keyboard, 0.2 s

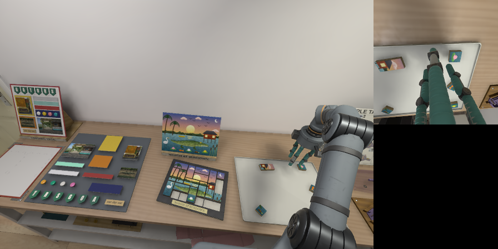R 553 715 511, -1 100 -1, 81 1 59, 49. Base. Camera 776, 0 67 74, 100 0 0

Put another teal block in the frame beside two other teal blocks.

> d36 f6 w4 e8
